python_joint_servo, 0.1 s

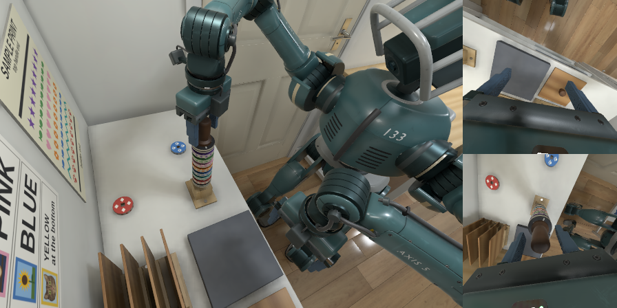R joints 140 30 -126 81 -48 92 109, 481 -198 279, -1 -1 -100, -94 -33 1, 60. L joints 105 29 -88 99 104 -97 71, 435 84 167, 0 0 -100, 0 100 0, 110. Torso joints 267. Base. Camera 680 88 637, -46 -44 -77, -79 60 13
right.servo_j([2.441, 0.519, -2.207, 1.417, -0.836, 1.608, 1.895])
right.gripper.move(0.060)
left.servo_j([1.832, 0.499, -1.539, 1.727, 1.823, -1.688, 1.247])
left.gripper.move(0.110)
torso.move(0.267)
base.move(0.000, 0.000, 0.000)

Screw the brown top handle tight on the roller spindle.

right.servo_j([2.451, 0.508, -2.198, 1.384, -0.826, 1.640, 1.885])
right.gripper.move(0.080)
